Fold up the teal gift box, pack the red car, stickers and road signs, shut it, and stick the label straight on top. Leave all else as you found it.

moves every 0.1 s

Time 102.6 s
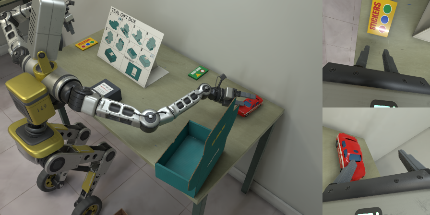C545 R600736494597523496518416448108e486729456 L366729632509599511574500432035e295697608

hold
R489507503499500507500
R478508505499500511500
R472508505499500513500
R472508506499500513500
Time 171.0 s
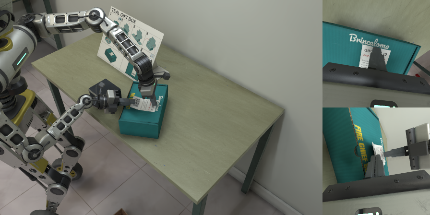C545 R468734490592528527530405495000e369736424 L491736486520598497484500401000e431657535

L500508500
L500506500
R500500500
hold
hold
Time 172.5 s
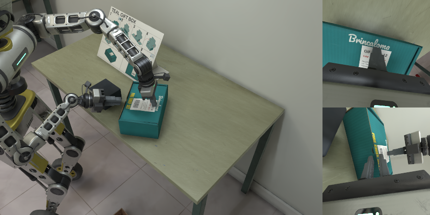C545 R452737493592528527530405494014e358739422 L491736486520598497484500401000e431658535

R505523499e498500498 L491506502
R508509499e500500502 L480506503
R506501499e500500503 L470507505
L465507506e497493523
L462507507e497496523
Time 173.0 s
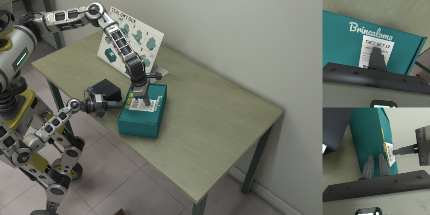C545 R453743492592527527530405494014e357739423 L484737488522597496484500401000e430653542

R503501500 L462507507e496493519
L464507506
L469505505
L481499503
L494491501
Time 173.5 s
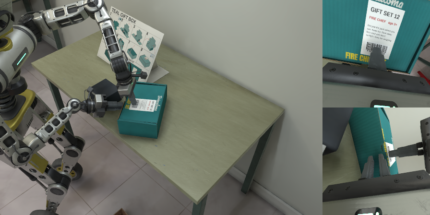C545 R454743492592527527530405494014e357739423 L467737490521598497483500401000e428649549

L502490500
hold
hold
hold
hold
L521496497500500500540
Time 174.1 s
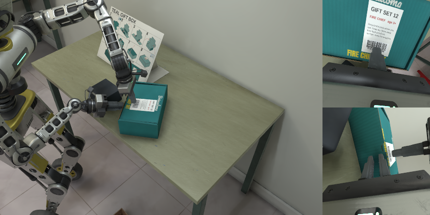C545 R454743492592528527530405494014e358739423 L468735490520598497484500401000e428648550

L542493494500500500540
L551496491500500500540
L548502492500500500518e507521469
L534508494e504517474
L518511497
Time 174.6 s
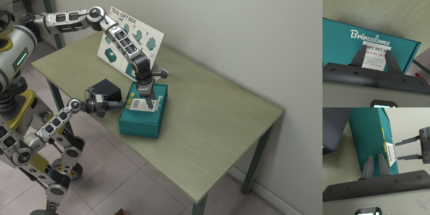C545 R454743492592528527530405494014e357739423 L490734487520598497484500401048e431657538

L507511499
L501508500
L491506501
L481506503
L470507504
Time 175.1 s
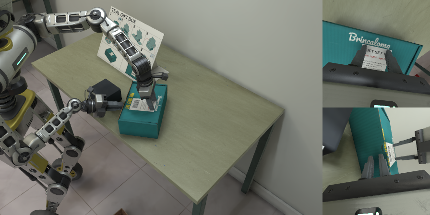C545 R454743493592528527530405494014e357739423 L489736487522598496484500401048e431658539

L464507505
L461507506e496486517
L461507507e495485516
L462507507
L467503507
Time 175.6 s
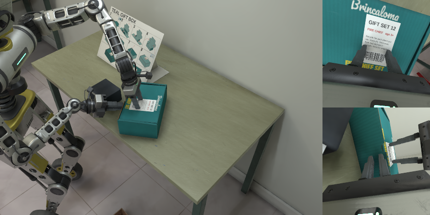C545 R453743492592528527530405494014e357739423 L474737489522597496484500401048e429650548

L482484509
R500497498 L498463513
R489478485 L509457526e487479525
R478458470 L513465540e484485532
R473449463 L515471547e483491535
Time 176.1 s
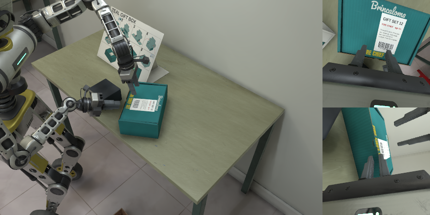C545 R450734486592528527530405494014e356739416 L471722501521598497484500401048e423642560

R475452466 L515474549e483495533
R484469479 L515474549e483496530
R494489492 L514476546e484498525
L509485529
hold
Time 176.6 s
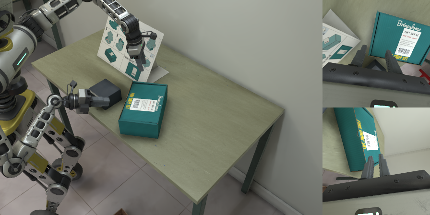C545 R442721477592528527531405495014e355738409 L478710524520598496484500401048e415640574

L501500500
hold
hold
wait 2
L500501500
R500500499
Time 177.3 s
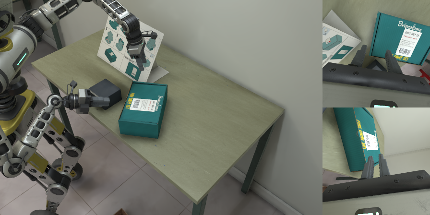C545 R442721476592528527530405494014e355738409 L478710524520598497484500401048e415640574

hold
hold
hold
hold
hold
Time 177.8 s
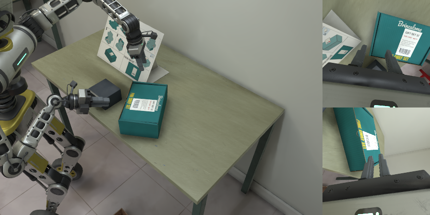C545 R442721476592528527530405494014e355738409 L478710524520598497484500401048e415641574

hold
hold
hold
hold
hold
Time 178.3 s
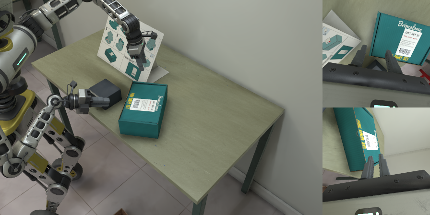C545 R442721476592528527530405494014e355738409 L478710524520598497484500401048e415641574

done
